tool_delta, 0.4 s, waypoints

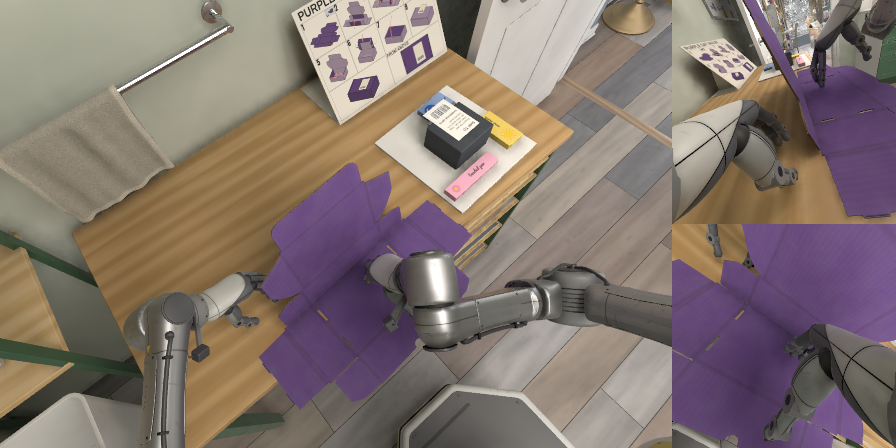R 43 777 212, 16 97 -18, -63 24 74, 104, tips 8 -15 130, 25 112 135, 7 113 136, -11 113 132. L -228 789 197, 31 95 -7, -54 11 -83, 44, tips 14 -21 134, 25 -81 135, 6 -81 135, -11 -82 131. Base. Camera 1627, -8 89 44, 100 9 0

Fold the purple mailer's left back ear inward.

R499505519501500500481t500525505i500487503m500493500r500500500 L502497511494507495501t500500500i500500500m500500500r500500500 B500500500
